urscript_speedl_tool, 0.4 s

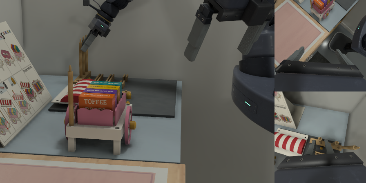R -197 294 1620, -56 82 -13, -23 0 97, 30. L 141 129 719, -25 89 39, 85 0 53, 110. Base. Camera 444, 1 28 96, 100 -2 0

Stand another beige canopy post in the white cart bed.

speedl(in_tool([0.002, 0.002, 0.047, 0.00, 0.00, 0.00]), a=5) # right
rq_move(186) # right
speedl(in_tool([0.000, 0.000, 0.000, 0.00, 0.00, 0.00]), a=5) # left
rq_move(0) # left
set_base([0.000, 0.000, 0.000])
